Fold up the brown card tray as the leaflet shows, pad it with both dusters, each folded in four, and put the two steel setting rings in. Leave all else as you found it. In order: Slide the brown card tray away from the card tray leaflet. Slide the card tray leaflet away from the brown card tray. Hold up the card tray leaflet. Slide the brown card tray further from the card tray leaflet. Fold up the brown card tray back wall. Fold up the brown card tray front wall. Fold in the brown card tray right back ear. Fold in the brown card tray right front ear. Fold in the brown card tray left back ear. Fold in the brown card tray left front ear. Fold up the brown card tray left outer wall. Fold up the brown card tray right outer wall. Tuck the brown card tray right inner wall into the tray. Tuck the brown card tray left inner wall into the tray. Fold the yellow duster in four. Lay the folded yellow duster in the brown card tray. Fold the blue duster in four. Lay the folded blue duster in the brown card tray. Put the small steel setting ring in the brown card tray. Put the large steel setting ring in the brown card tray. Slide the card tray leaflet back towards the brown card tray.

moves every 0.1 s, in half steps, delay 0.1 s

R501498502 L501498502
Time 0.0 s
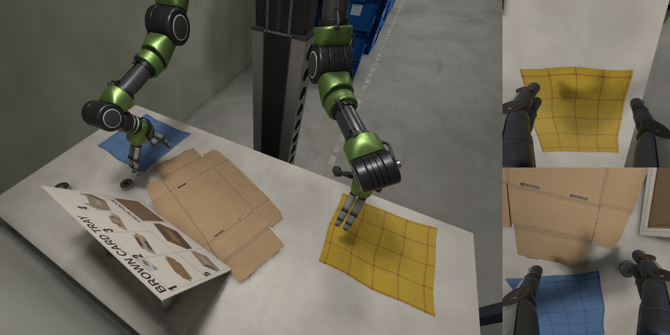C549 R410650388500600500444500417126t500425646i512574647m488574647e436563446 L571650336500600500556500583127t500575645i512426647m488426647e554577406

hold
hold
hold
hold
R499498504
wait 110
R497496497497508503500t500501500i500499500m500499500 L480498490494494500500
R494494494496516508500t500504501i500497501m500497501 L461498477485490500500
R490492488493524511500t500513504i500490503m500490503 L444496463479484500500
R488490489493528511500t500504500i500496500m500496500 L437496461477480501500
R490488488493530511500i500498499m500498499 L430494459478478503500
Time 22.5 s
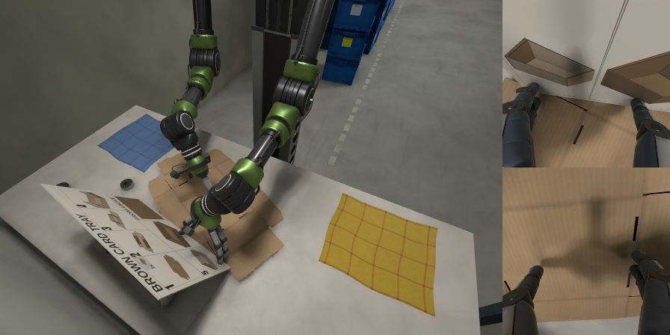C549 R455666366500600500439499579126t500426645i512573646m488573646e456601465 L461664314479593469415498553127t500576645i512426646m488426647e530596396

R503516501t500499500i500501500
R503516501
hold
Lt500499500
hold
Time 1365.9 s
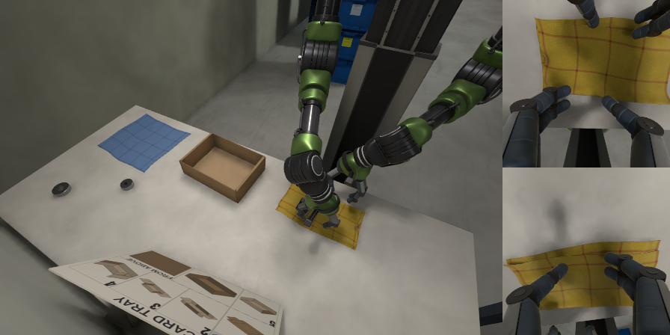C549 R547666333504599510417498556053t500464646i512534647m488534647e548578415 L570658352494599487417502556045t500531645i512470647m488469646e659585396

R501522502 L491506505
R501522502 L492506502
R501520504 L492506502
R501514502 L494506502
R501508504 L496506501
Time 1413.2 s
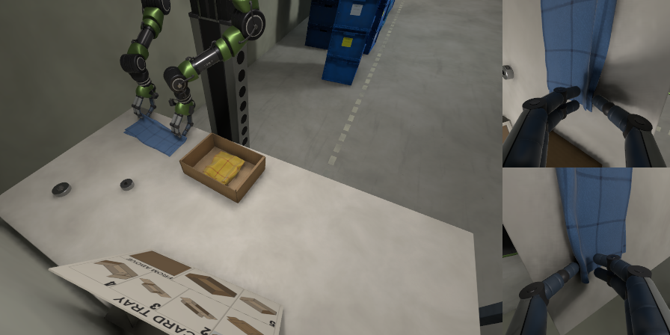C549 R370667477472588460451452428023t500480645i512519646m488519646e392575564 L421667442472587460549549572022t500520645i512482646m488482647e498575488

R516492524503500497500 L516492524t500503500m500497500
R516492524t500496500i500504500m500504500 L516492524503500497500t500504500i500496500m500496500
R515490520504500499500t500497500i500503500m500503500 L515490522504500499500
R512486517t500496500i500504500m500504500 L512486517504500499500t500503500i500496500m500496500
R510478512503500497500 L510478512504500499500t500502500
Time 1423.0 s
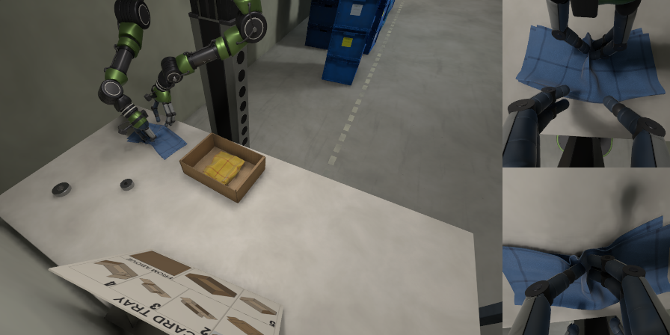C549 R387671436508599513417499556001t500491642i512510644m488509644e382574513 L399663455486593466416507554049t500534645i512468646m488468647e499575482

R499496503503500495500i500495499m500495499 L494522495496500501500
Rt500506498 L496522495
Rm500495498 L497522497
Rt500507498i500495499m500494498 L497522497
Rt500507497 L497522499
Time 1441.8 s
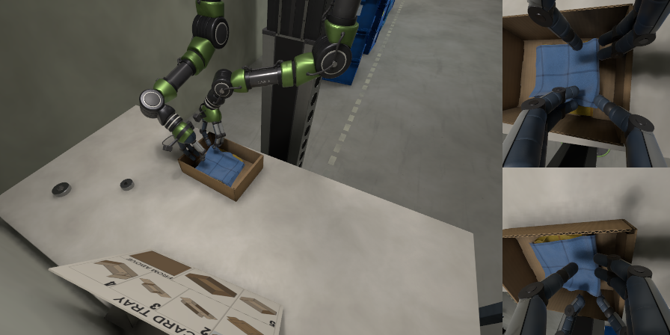C549 R448655395526597499419522555023t500479646i512519646m488519647e464577473 L459655412497591459419522555023t500520645i512481647m488481647e559578420

R488464510502500508500 L503466503506500506500
R488458508505500509500 L504460501507500508500
R488454508506500511500t500499500m500501500 L507454502507500508500t500501500i500499500m500499500
R487452506506500511500 L507452502509500508500
R485454507506500511500t500498500i500501500m500502500 L507454502509500508500t500502500i500498500m500498500
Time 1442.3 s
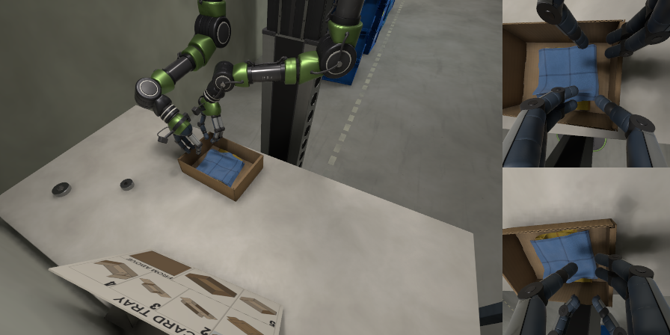C549 R445647397519598502418515556025t500478646i512521646m488520647e466577476 L459647413493593464418515556025t500522645i512480647m488480647e564578420

R485456507503500510500t500499500 L511456501508500506500t500501500
R487458506501502510500t500499500i500502500m500502500 L515460500509500503500t500501500i500498500m500498500
R487460506499502511500t500499500 L522460495509500503500t500501500
R487462504499500511500t500498500i500502500 L531462492509500501500t500502500
R487464504497500509500t500499500m500501500 L538462488509500501500m500499500
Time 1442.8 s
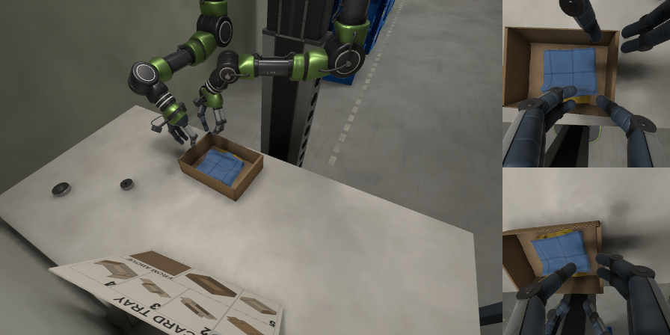C549 R441638398512599503418508557029t500477646i512522646m488522647e468578478 L462638413489595471418508557029t500523645i512478647m488478647e570577420

R486464502497500509500t500499500m500502500 L545464484511498501500i500499500m500498500
R484466503499500509500t500499500i500501500 L550466480511498501500t500501500m500499500
R484466501499500511500t500498500i500502500 L556468478509500501500t500501500i500498500m500498500
R483468499499500511500i500501500m500501500 L562468476509500501500t500501500
R485470499499500511500 L562470476509500501500
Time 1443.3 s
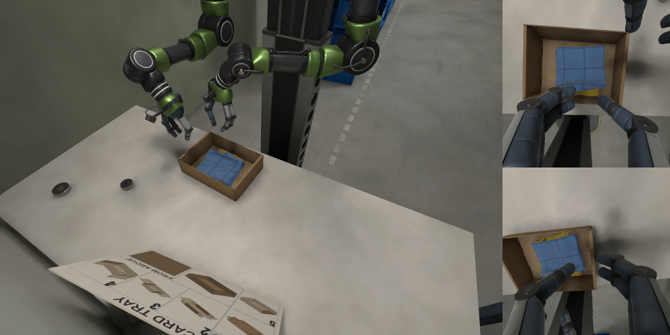C549 R437631398504600501417503556033t500474646i512524646m488524647e468578479 L472630409488597478418502557033t500525645i512476647m488476647e581576423

R489478499498500507500 L543478484
L523490493
hold
hold
hold
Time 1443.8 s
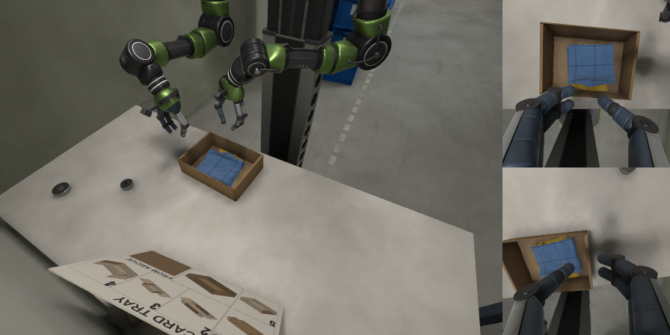C549 R435627397501600500417500556034t500474646i512525646m488525647e468578479 L479627406487597481417500557034t500526645i512475647m488475647e585575425

hold
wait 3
R503498501
hold
hold
B501498500
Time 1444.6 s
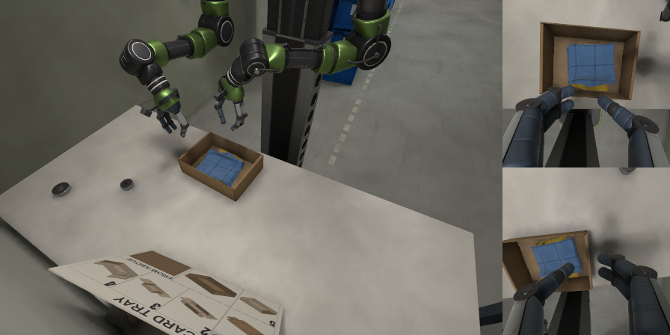C549 R435627397501600500417500556034t500474646i512525646m488525647e468578479 L479627406487597481417500556034t500526645i512475647m488475647e585575425

B505491500
R501500502 B510480500
B515469500
B519460500
B523452500
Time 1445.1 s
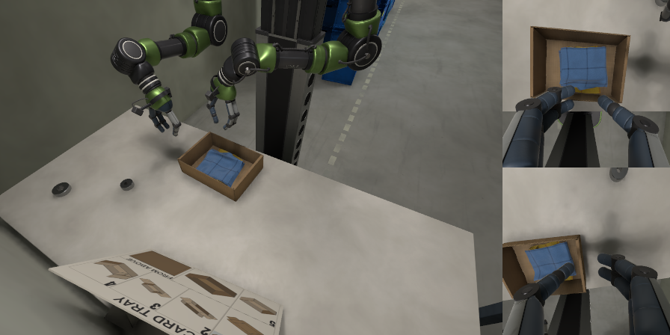C549 R423627399500600500417500556034t500474646i512525646m488525647e455578481 L467627408487597481417500556034t500526645i512475647m488475647e572575427

B527445500
B529441500
B530439501
B530440501
B529441500
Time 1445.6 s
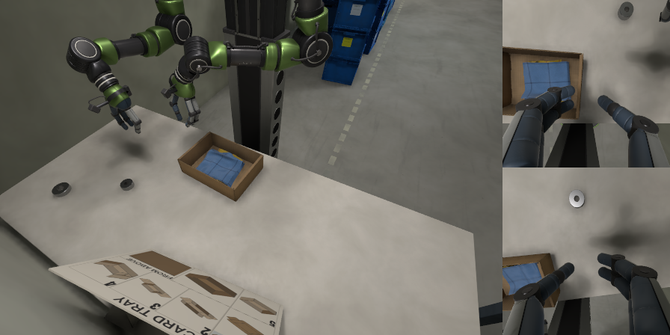C549 R388627404501600500417500556034t500474646i512525646m488525647e421578486 L432627413487597481417500556034t500526645i512475647m488475647e538575432

B527445500
L503498501 B524450500
B521457500
B517465500
B512475500
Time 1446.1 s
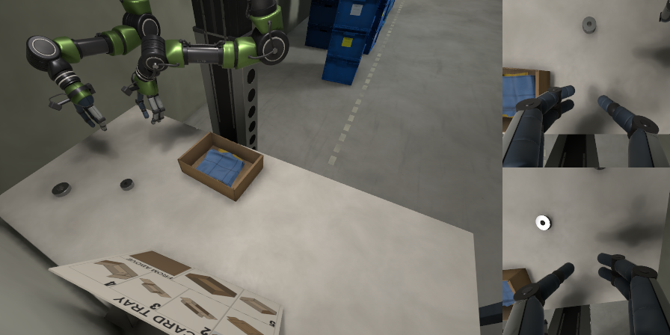C549 R360627409501600500417501556034t500474646i512525646m488525647e394578490 L404627418488597481417500556034t500526645i512475647m488475647e511575437

B506486500
hold
hold
hold
hold
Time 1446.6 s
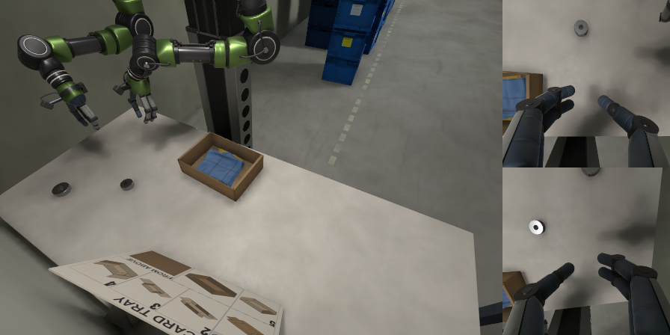C549 R358627409500600500417500556034t500474646i512525646m488525647e390578491 L402627418487597481417500556034t500526645i512475647m488475647e508575437

hold
hold
hold
hold
hold
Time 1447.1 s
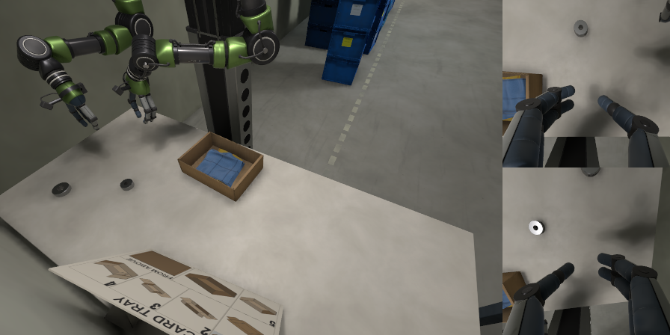C549 R357627409501600500417500556034t500474646i512525646m488525647e390578491 L401627418487597481417500556034t500526645i512475647m488475647e507575437

hold
R503506501e499508498 L503506501e498508501
R500520500e499520498 L500520500e498522501
R498538501e499538498 L500538500e498538501
R501552502e500548500 L501554502e500548500
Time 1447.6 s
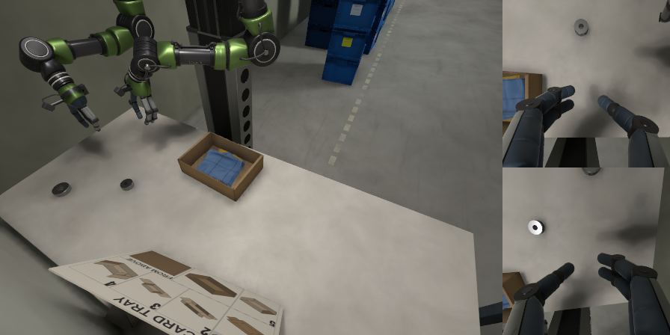C549 R357630409501600500417500556034t500474646i512525646m488525647e390581491 L401630418487597481417500556034t500526645i512475647m488475647e507578437

R501562502e501552502 L501562502e500552500
R503558501e501552502 L501558502e500552500
R503554501e500552500 L501554502e500552500
R503552501e500552500 L501552502e500552500
R501552502e500552500 L501552502e500552500
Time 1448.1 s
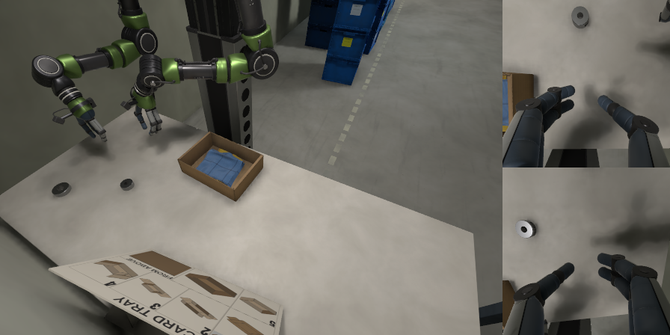C549 R357643409501600500417500556034t500474646i512525646m488525647e390592491 L401643418487597481417500556034t500526645i512475647m488475647e507589437

R501548502e500552500 L501548502e500552500
R501548502e500552500 L503548501e500552500
R501542502e500552500 L503542501e500552500
R503532501e500544500 L503532501e500544500
hold
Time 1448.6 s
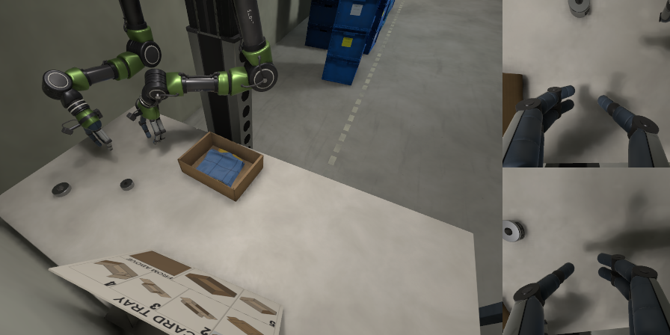C549 R357654409501600500417500556034t500474646i512525646m488525647e390603491 L401653418487597481417500556034t500526645i512475647m488475647e507600437

hold
hold
R501500502
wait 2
R493500492t500497500i500503500m500503500 L494500489502500499500t500503500i500498500m500498500
R483500480t500496500i500504500m500504500 L490500476503500497500t500504500i500496500m500497500
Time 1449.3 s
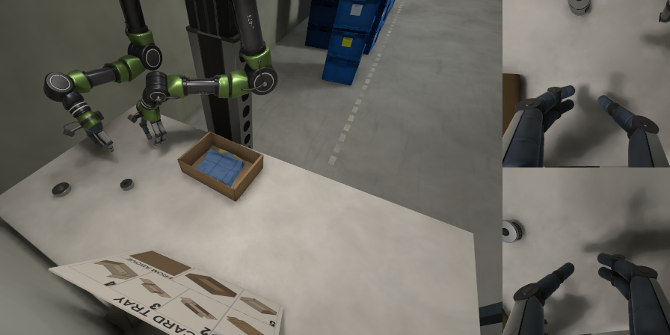C549 R357654409501600500417500556035t500473646i512525646m488525647e390604490 L401654418487597481417500556035t500526645i512475647m488474647e507601437

R473500469t500495500i500506500m500505500 L484502463505500496500t500504500i500495500m500496500
R469502462i500504500 L480502456505500496500t500503500
R465502455t500495500i500506500m500506500 L475502449505500496500t500504500i500496500m500496500
R462502451t500497500i500503500m500504500 L474502443507500496500
R458502448t500494500i500506500m500506500 L474504439506500494500t500505500i500495500m500495500
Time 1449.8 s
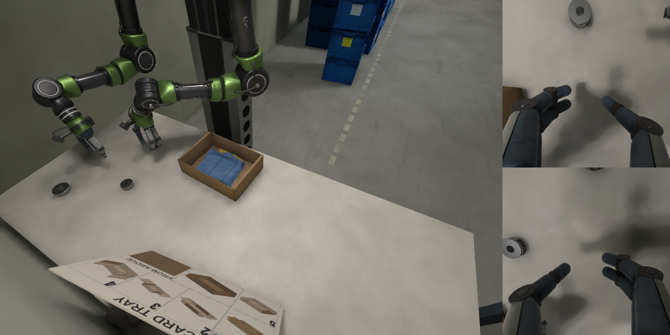C549 R350655400501600501417500556049t500466646i512532647m488532647e384603481 L397655408490599486417500556047t500532646i512469647m488469647e497603437

R458502446t500496500i500504500m500503500 L472502438506500494500t500503500i500497500
R457504444t500494500i500506500m500506500 L471502436506500494500t500505500i500495500m500495500
R455504443t500497500i500504500m500504500 L469502434509500495500
R455502443t500494500i500507500m500507500 L471504434509500495500t500505500i500495500m500495500
R455502443t500496500i500504500m500504500 L471504434509500495500
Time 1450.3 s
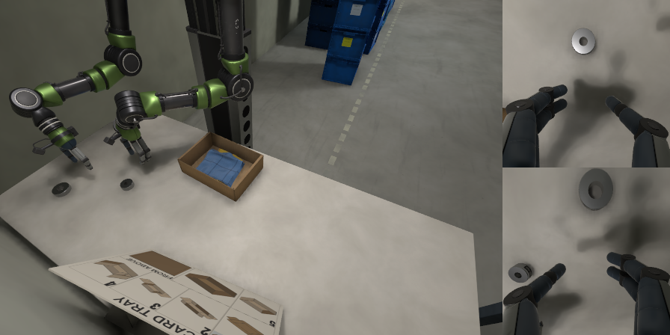C549 R340656387501600501417500556063t500460646i512539647m488539647e374599468 L390656393494600492417500556058t500538646i512463647m488463647e482604431

R458500446499500503500t500493500i500507500m500507500 L472502438506500494500t500505500i500495500m500495500
R460500448t500496500i500504500m500504500 L472502439506500494500
R462500451t500494500i500506500m500507500 L474502445507500496500t500505500i500495500m500495500
R465502456m500504500 L477502448505500496500
R469502462t500493500i500506500m500506500 L482500455505500496500t500505500i500495500m500495500
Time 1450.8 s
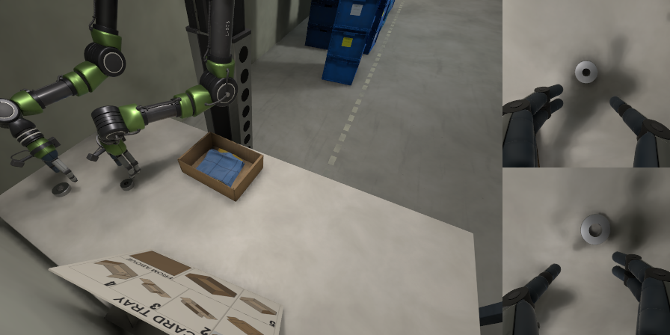C549 R331657376500600500417500556079t500452646i512547647m488547647e366592456 L384657380498600498418500557071t500545646i512457647m488457647e470603422

R475500468t500495500i500505500 L484500463503500497500t500503500
R485498480 L491500478
hold
L502498499500500500500
hold
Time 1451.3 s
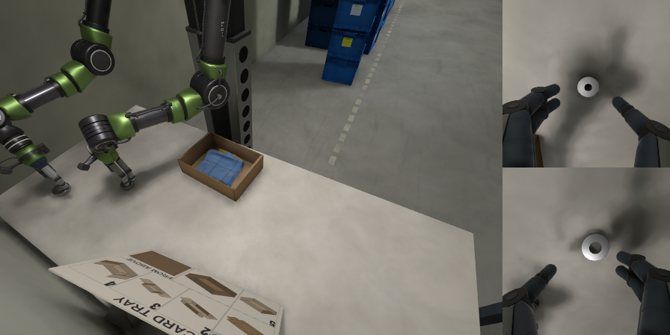C549 R328657371500600500417500556088t500447646i512552647m488551647e363588451 L382657375500600500418500557077t500547646i512454647m488454647e466602418

hold
R490508501 L498508501t500499500
R480516502t500504500i500497500m500498500 L494518502t500498500i500502500m500502500
R473522502t500502500i500498500m500499500 L492524502t500495500i500503500m500503500
R476524503t500505500i500496500m500496500 L494524502t500498500
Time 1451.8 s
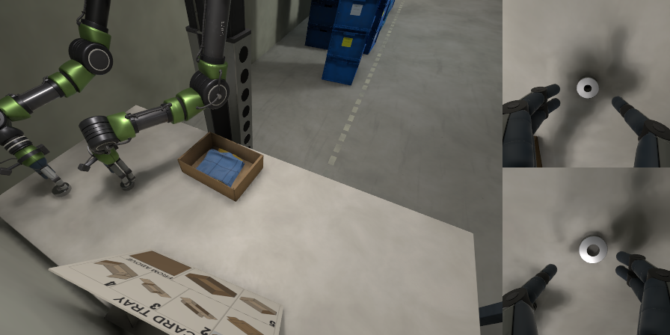C549 R326659371500600500417500556085t500449646i512551647m488551647e361587451 L382659375500600500418500557075t500546646i512454647m488454647e465601418

R480522502t500501500i500499500m500499500 L497522503t500496500i500503500m500503500
R487522504t500505500i500496500m500496500 L501522502t500491499i500506499m500507499
R494520502t500500499i500499500m500500499 L501522502t500498500i500501500m500501500
R499520503t500505500i500496500m500496500 L503522501i500501500m500501500
R501520502t500499500i500499500m500499500 L503522501t500504500i500499500m500499500
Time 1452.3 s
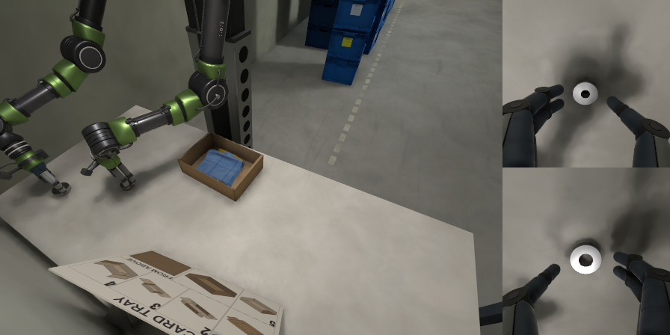C549 R322664371500600500417500556077t500453645i512547647m488547646e357584448 L381664375500600500418500557065t500540645i512459647m488459647e464601417

R503520501t500501500 L501522502t500501500i500501500m500501500
R503520501i500499500m500499500 L501522502
R503520501 L501520502
R503520501t500504500i500496500m500496500 L503520501t500495500i500503500m500503500
R503518501t500501500i500499500m500499500 L502518499t500499500i500501500m500501500
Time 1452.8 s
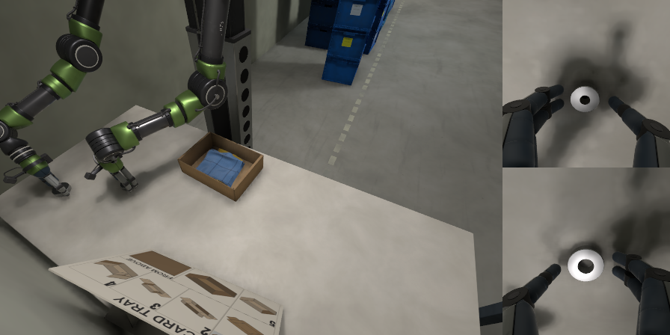C549 R322669371500600500417500556075t500454645i512546647m488546647e356582446 L381669375500600500418500557065t500541645i512459647m488460647e464601417

R503510501 Lt500495500i500504500m500504500
Lt500501500i500501500m500499500
Rt500499500 Lm500499500
Rt500503500i500497500m500497500 Lt500499500i500501500m500501500
Rt500506500i500496500m500496500 Lt500494499i500504499m500505499
Rt500502500i500497500m500497500 Lt500498500i500502500m500503500
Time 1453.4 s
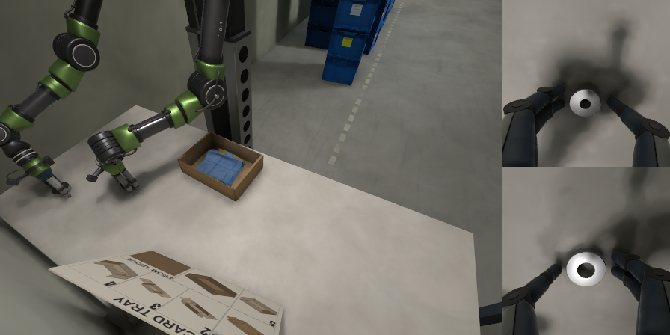C549 R322671371500600500417500556068t500458645i512542647m488542647e355581445 L381671375500600500418500557057t500537645i512463647m488463647e464601417

Rt500507500i500495500m500495500 Lt500494499i500506499m500505499
Rt500502500 Lt500498500i500503500m500503500
Rt500505500 Lt500495500i500503500m500503500
Rt500502500i500497500m500497500 Lt500498501i500502501m500502501
Rt500505500i500497500m500497500 Lt500497500i500503500m500502500
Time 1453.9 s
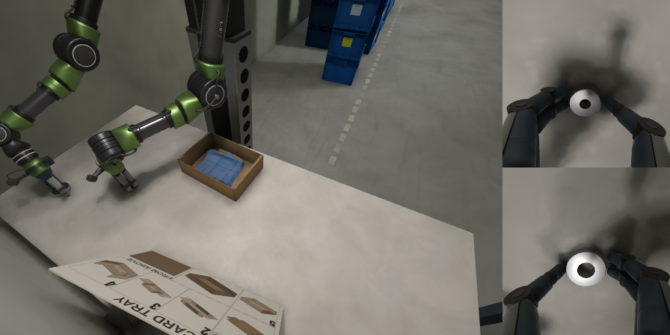C549 R322671371500600500417500556058t500463646i512538647m488538647e355581445 L381671375500600500418500557047t500531645i512468647m488468646e464601417

Rt500511498i500491499m500491499 Lt500490498i500509499m500508499
Rt500517496i500487498m500487498 Lt500497500i500502500m500502500
Rt500499500i500497500m500499500 Lt500493499i500505499m500506499
Rt500505499i500496499m500495499 Lt500488497i500509498m500511498
Rt500513497i500490498m500489498 Lt500483494i500513496m500515496
Rt500521495i500485497m500484497
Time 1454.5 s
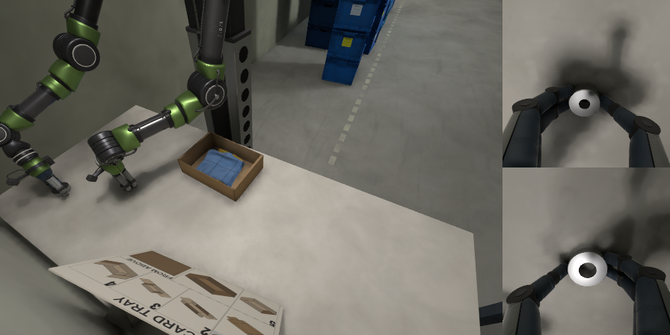C549 R322671371500600500417500556048t500468645i512533646m488533646e356581445 L381671375500600500418500557036t500526644i512474646m488471646e464601417

Rt500520495 Lt500488497i500510498m500512498
Ri500485497m500484497 Li500509498
hold
Lm500512497
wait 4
R501496502
hold
hold
R503484503 L503488503
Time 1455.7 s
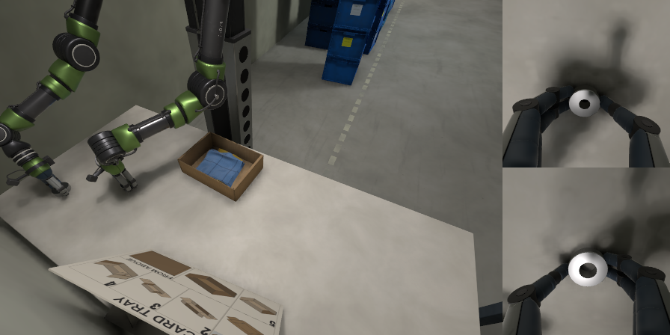C549 R322671371500600500417500556047t500469645i512532646m488533646e355581445 L381671375500600500418500557036t500526645i512474646m488472646e464601417

R504472505 L503476503
R506464506 L506466506
R507462508 L509464508
R510462512 L511464509t500487496m500513497
R510462512 L511464509t500485495i500511497m500514496
